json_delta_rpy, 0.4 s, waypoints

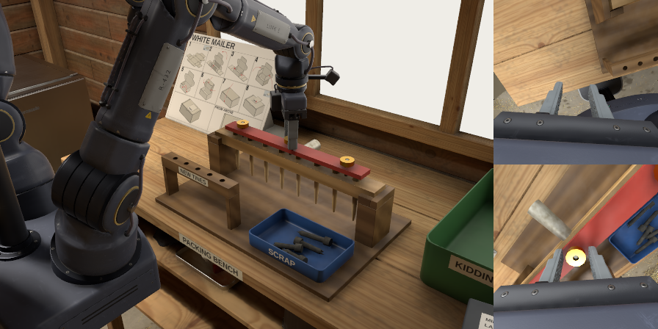R 524 -227 1014, 0 1 -100, -67 -74 -1, 39. L 406 116 1101, 0 0 -100, -40 -92 0, 40. Base. Camera -239 -841 1492, 62 62 -48, 69 -72 -4

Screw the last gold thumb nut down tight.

{"right": {"position": {"x": -0.5, "y": 0.7, "z": -0.3}, "rotation": {"roll": -0.2, "pitch": -0.2, "yaw": 54.9}}, "left": {"rotation": {"roll": 0.1, "pitch": 0.0, "yaw": 0.0}}, "base": {"forward": -0.1, "left": 0.1, "turn_left": 0.0}}
